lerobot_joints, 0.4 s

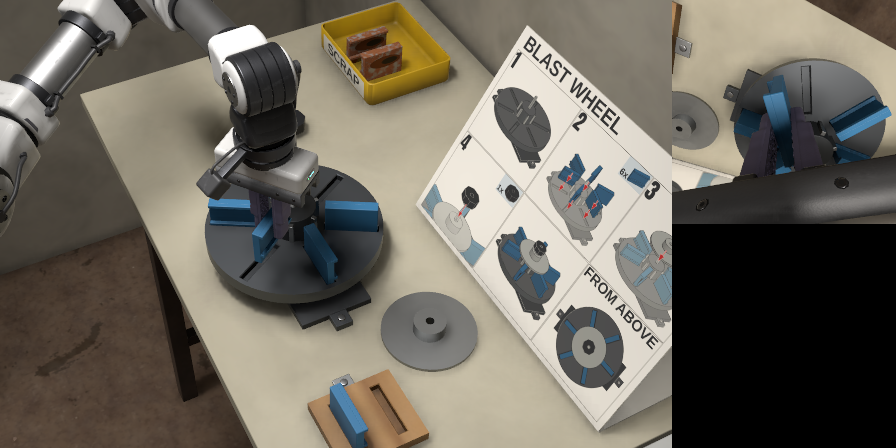R joints -37 104 68 123 66 100 54, 565 -171 149, 1 0 -100, -58 82 0, 15. Torso joints 575. Base. Camera 240 -932 1036, 32 60 -73, 88 -48 0
{"j1.pos": -36.8, "j2.pos": 104.2, "j3.pos": 68.1, "j4.pos": 122.8, "j5.pos": 66.4, "j6.pos": 100.0, "j7.pos": 54.1, "grip.pos": 13, "t1.pos": 575.2, "forward.pos": 0.0, "left.pos": 0.0, "turn_left.pos": 0.0}

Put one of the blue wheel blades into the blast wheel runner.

{"j1.pos": -42.9, "j2.pos": 102.6, "j3.pos": 73.2, "j4.pos": 129.1, "j5.pos": 69.7, "j6.pos": 95.2, "j7.pos": 63.4, "grip.pos": 0, "t1.pos": 574.9, "forward.pos": 0.0, "left.pos": 0.0, "turn_left.pos": 0.0}
